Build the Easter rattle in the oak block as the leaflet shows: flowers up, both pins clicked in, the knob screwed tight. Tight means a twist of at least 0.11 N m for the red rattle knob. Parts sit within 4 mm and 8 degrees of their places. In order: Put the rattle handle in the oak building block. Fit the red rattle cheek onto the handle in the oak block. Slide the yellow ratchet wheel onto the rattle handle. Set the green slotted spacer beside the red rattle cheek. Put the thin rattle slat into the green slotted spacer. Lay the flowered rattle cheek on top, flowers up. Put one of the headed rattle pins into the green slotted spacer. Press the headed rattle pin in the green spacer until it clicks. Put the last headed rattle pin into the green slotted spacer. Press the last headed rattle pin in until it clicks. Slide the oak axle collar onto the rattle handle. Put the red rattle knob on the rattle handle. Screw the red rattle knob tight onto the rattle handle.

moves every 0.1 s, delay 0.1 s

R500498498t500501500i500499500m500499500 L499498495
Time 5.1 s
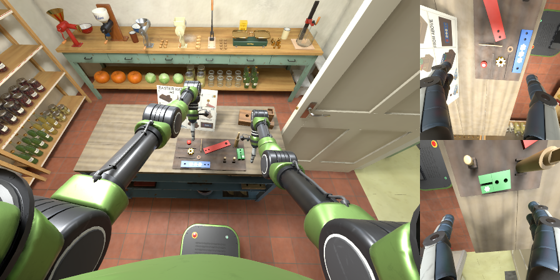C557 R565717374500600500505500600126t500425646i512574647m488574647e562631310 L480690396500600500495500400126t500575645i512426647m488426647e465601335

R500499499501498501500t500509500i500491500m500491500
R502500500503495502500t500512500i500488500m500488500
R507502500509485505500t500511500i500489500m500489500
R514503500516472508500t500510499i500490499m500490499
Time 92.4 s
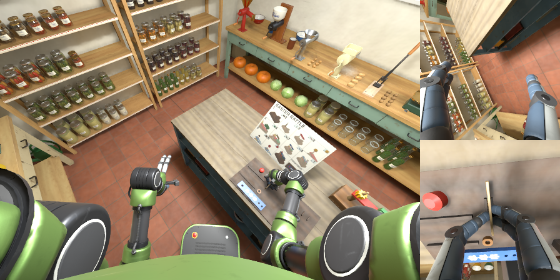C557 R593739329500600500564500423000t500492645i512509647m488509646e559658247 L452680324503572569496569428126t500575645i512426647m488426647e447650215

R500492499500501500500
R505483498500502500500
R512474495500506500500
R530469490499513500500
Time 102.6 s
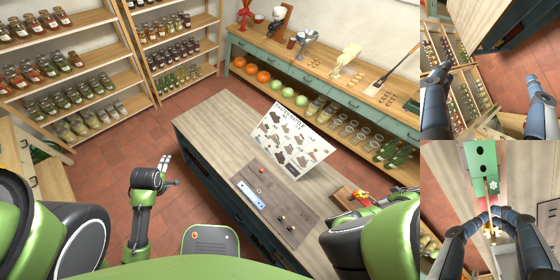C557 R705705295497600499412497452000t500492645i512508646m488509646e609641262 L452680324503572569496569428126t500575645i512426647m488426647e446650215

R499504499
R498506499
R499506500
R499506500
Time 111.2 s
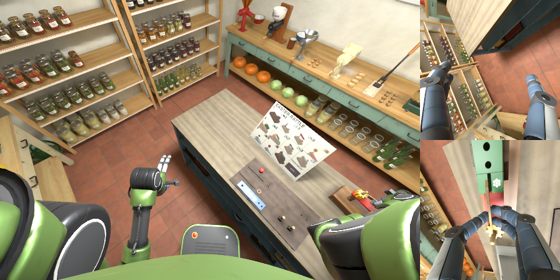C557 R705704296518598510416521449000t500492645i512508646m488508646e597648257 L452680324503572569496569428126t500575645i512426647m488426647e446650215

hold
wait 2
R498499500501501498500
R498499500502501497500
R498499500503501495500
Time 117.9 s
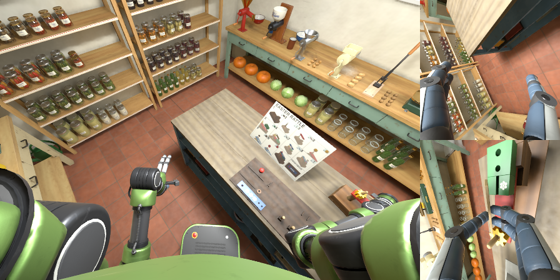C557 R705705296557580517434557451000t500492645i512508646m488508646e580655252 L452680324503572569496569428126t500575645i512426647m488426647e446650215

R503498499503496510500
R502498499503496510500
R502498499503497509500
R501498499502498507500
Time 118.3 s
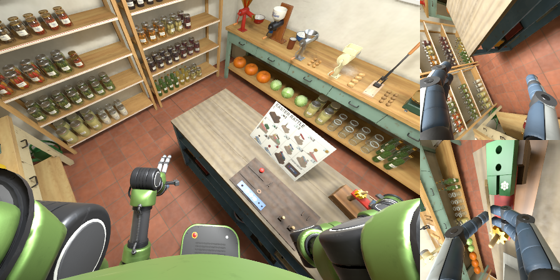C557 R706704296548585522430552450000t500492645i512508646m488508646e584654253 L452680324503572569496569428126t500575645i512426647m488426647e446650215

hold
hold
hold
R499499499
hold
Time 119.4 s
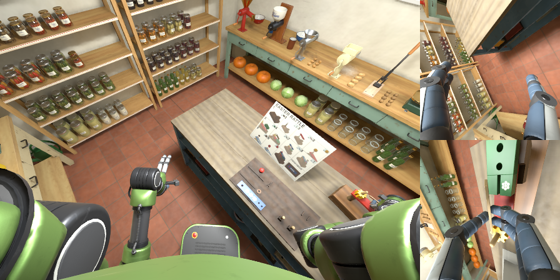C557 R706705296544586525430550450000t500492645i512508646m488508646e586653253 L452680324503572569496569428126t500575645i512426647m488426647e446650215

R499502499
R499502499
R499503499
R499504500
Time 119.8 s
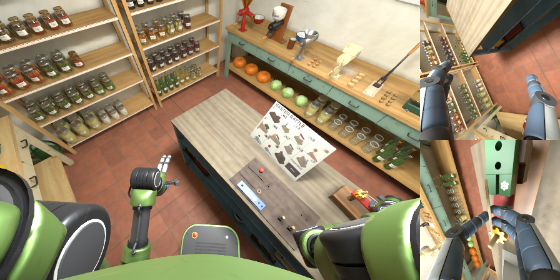C557 R706706296545586525431552450000t500492645i512508646m488508646e586653253 L452680324503572569496569428126t500575645i512426647m488426647e446650215

R499505500
R499506500
R499506499
R499506499
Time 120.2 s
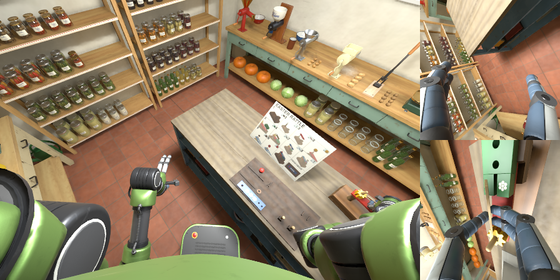C557 R706708296545586525431551450000t500492645i512508646m488508646e586653253 L452680324503572569496569428126t500575645i512426647m488426647e446650215

R499506499
R499507499
R499499499
hold
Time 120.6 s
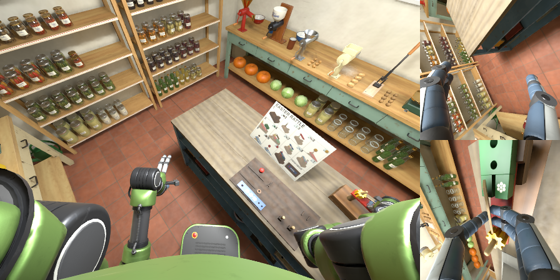C557 R707709296546585525431552450000t500491645i512507646m488508646e587653253 L452680324503572569496570428126t500575645i512426647m488426647e446650215

R499498500
hold
hold
hold
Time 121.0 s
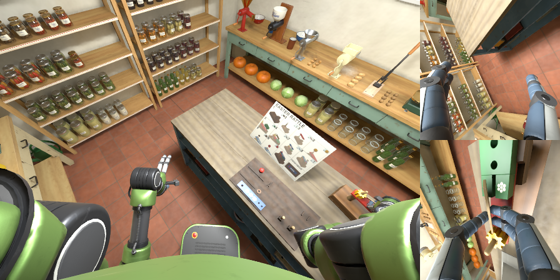C557 R706709296545586525431552450000t500491645i512508646m488509646e586653253 L452680324503572569496569428126t500575645i512426647m488426647e446650215

R498498500
R498495500
R499491500
R499486499
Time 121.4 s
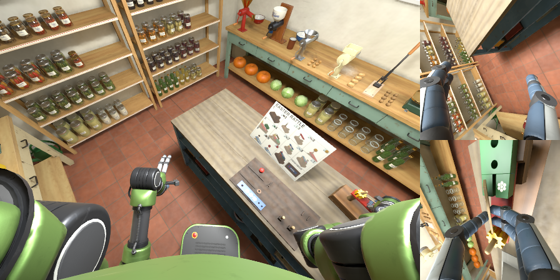C557 R706708296545586525431552450000t500491645i512508646m488509646e586653253 L452680324503572569496569428126t500575645i512426647m488426647e446650215

R499483499
R500484499500500505500
R500488498499500511500
R502492497498501518500
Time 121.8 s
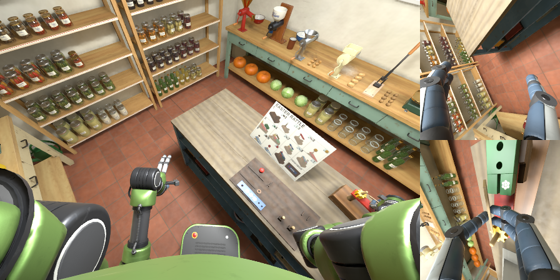C557 R706704296543587525429550450000t500491645i512508646m488509646e586653253 L452680324503572569496569428126t500575645i512426647m488426647e446650215

R501497496497501523500
R502499496497502526500
R502500496497502528500
R502501496497502528500
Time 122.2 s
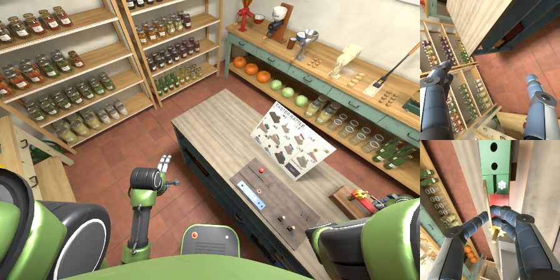C557 R706703295520595522419529449000t500491645i512508646m488509646e595650254 L452680324503572569496570428126t500575645i512426647m488426647e446650215

R501500496496501527500
R500500496497501523500
R500499497498501518500
R500499498498501511500
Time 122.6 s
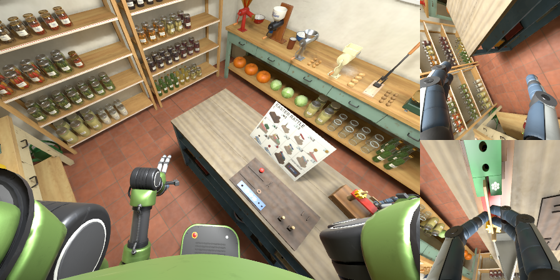C557 R706704294492598519413503450000t500491645i512508646m488509646e610641257 L452680324503572569496570428126t500575645i512426647m488426647e446650215

R499498499499500506500
hold
hold
hold
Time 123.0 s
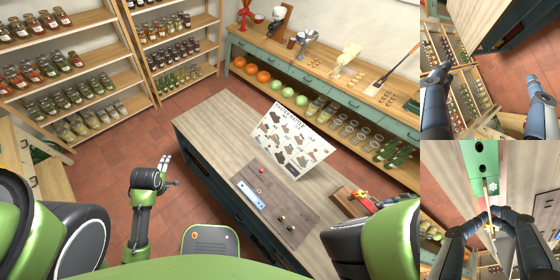C557 R706704294485597518413495450000t500491645i512508646m488509646e615637258 L452680324503572569496569428126t500575645i512426647m488426647e446650215

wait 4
R499500499500501500500
R499501500
R499502500
R500502500
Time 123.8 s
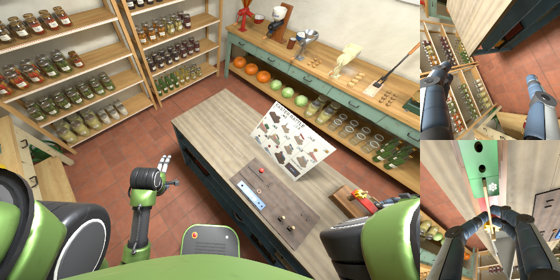C557 R706705294485597518413495451000t500491645i512508646m488509646e615637258 L452680324503572569496569428126t500575645i512426647m488426647e446650215

R499502499
R499501499
R499501499
hold
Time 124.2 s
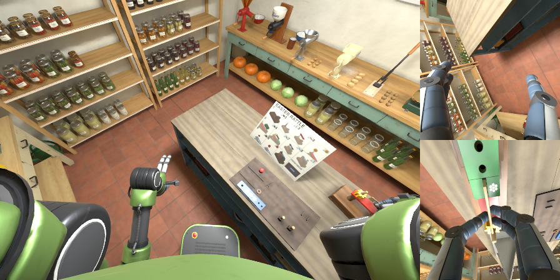C557 R706706294485597518413495451000t500491645i512508646m488509646e616637258 L452680324503572569496569428126t500575645i512426647m488426647e446650215

R499501499
R499501499
R499502499
R499502500
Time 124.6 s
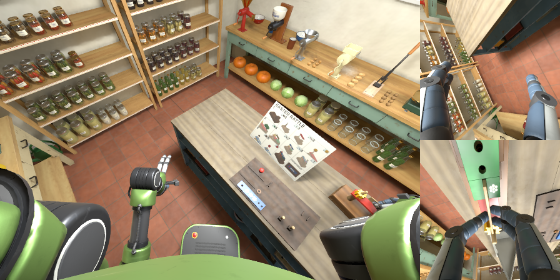C557 R706706294485597518413495451000t500491645i512508646m488509646e616637258 L452680324503572569496569428126t500575645i512426647m488426647e446650215

hold
hold
R499499499
R499499499
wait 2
R499500499
R499502499
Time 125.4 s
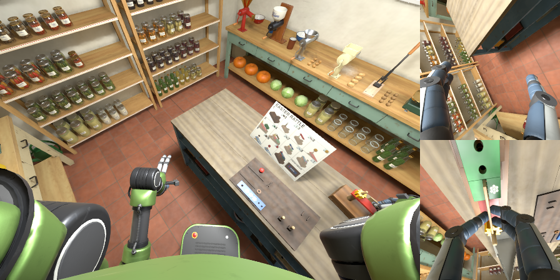C557 R706707294485597518413495451000t500491645i512508646m488509646e616637258 L452680324503572569496569428126t500575645i512426647m488426647e446650215

R499504499
R499505499
R499505499
R499506499
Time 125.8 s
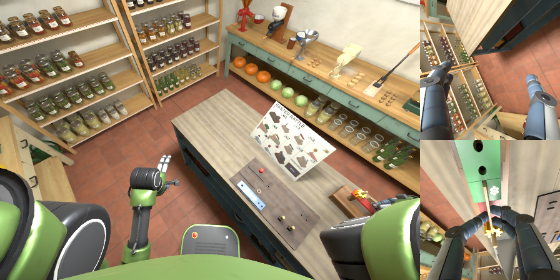C557 R706708294485597518413495451000t500491645i512508646m488509646e616636258 L452680324503572569496569428126t500575645i512426647m488426647e446650215

R499506499
R499506499
R499505499
R499505499
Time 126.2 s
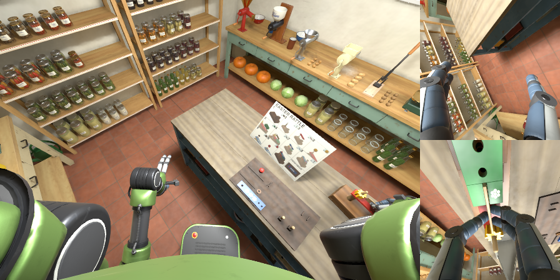C557 R706711294485597518413495451000t500491645i512508646m488509646e617636258 L452680324503572569496569428126t500575645i512426647m488426647e446650215

R499503499
R499503499
hold
hold
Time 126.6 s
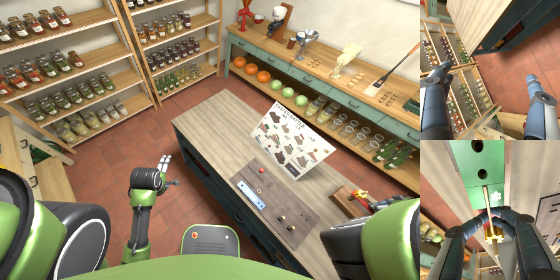C557 R706712294485597518413495451000t500491645i512508646m488509646e618635258 L452680324503572569496569428126t500575645i512426647m488426647e446650215

hold
Rt500507497i500496498m500496499
Rt500502499i500499499m500499499
Rt500499500i500501500m500501500
Rt500498500i500502500m500502500
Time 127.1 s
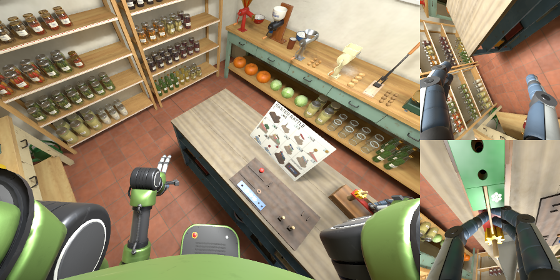C557 R707713294485597518413495451001t500491646i512509646m488509646e618635258 L452680324503572569496569428126t500575645i512426647m488426647e446650215

Rt500497500i500503500m500503500
Rt500496500i500504500m500504500
Rt500488500i500512500m500512500
Rt500480500i500519500m500519500
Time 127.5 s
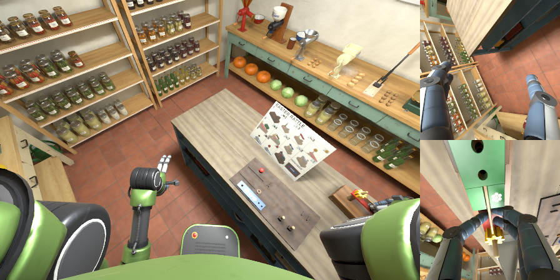C557 R707713294485597518413495451008t500487646i512512646m488513646e618635258 L452680324503572569496569428126t500575645i512426647m488426647e446650215

Rt500479500i500521500m500521500
Rm500514500
hold
Rm500503500
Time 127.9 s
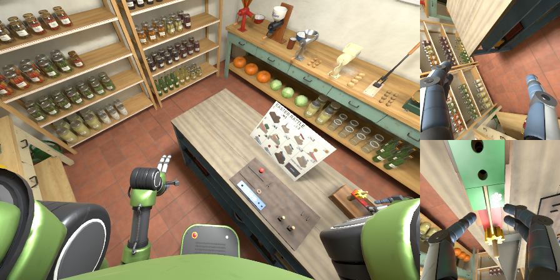C557 R707713294485597518413495451050t500466646i512533646m488533647e618635258 L452680324503572569496569428126t500575645i512426647m488426647e446650215

hold
Rt500499500
R499498499
R499496499
R498492500
R494482501500496500500
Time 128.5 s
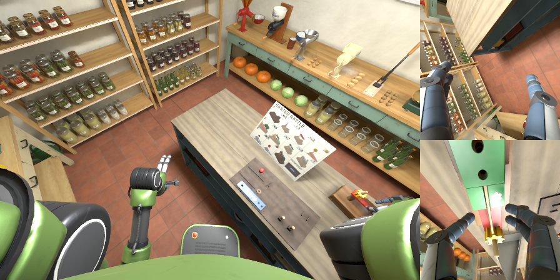C557 R707712294485597518413495451053t500464646i512535646m488535646e618635258 L452680324503572569496569428126t500575645i512426647m488426647e446650215

R488471503499490499500
R475461509499476497500
R460457514499462496500
R447463519499449493500
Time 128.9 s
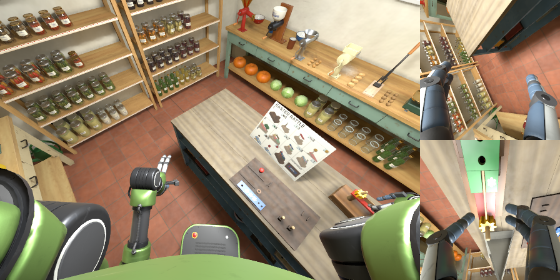C557 R702703296484598515421496439054t500464646i512535646m488535646e614638258 L452680324503572569496569428126t500575645i512426647m488426647e446650215

R440473522499442490500
R436487524498439487500
R434499524497438486500
R433508524496437485500
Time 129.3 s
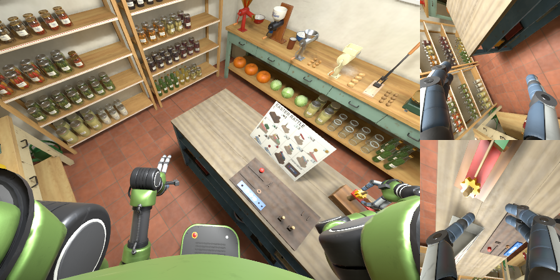C557 R683695302491600503473501404054t500464646i512535646m488535646e603645258 L452680324503572569496569428126t500575645i512426647m488426647e446650215

R433512524495437485500
R433513524493437484500
R432514524492438483500
R431514524490439482500
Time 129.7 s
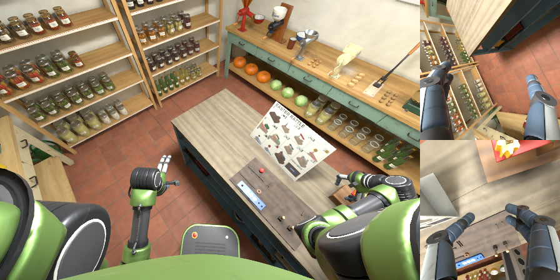C557 R663699310510599496541492409054t500464646i512535646m488535646e588652259 L452680324503572569496569428126t500575645i512426647m488426647e446650215

R431514524489440481500
R431514523488440481500
R431514523487441481500
R431514522486441482500
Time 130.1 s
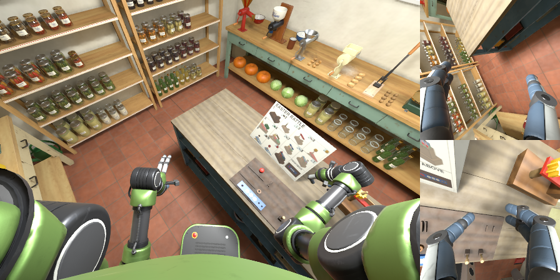C557 R641704318534594499585469457054t500464646i512535646m488535646e573656257 L452680324503572569496569428126t500575645i512426647m488426647e446650215

R432514522485441482500
R432514522484441483500
R432515522482441483500
R432514522482441484500
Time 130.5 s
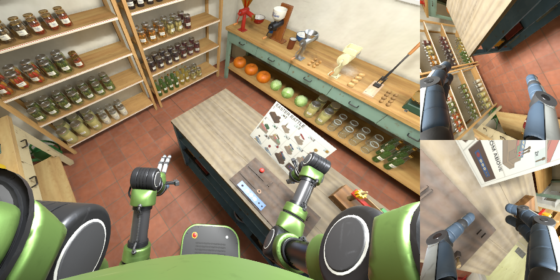C557 R619708326550586513582449524054t500464646i512535646m488535646e562657250 L452680324503572569496569428126t500575645i512426647m488426647e447650215

R433514522481441484500
R434514522482441484500
R434514522482441484500
R434515522482441484500
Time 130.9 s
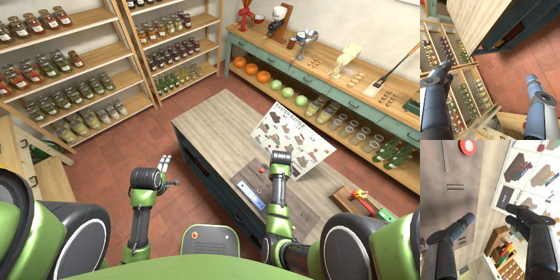C557 R597713334552580530536448577054t500464646i512535646m488535646e559658246 L452680324503572569496569428126t500575645i512426647m488426647e447650215

R435514522482441485500
R436513522481441486500
R437513522480441486500
R438513522479441487500
